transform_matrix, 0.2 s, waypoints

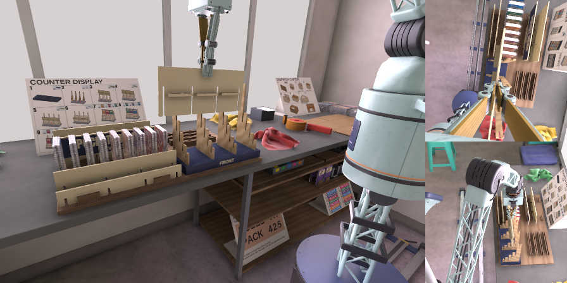R 618 362 330, 2 2 -100, 87 -49 1, 4. Base. Camera 258 1009 354, 42 -84 -34, -89 -46 4
matrix: 0.491 0.871 0.016 0.618 0.871 -0.491 0.017 0.362 0.022 0.005 -1.000 0.330; gripper: 0.004
base: 0.000 0.000 0.000

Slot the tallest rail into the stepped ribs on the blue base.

matrix: 0.492 0.870 0.022 0.605 0.870 -0.492 -0.010 0.321 0.002 0.024 -1.000 0.325; gripper: 0.000
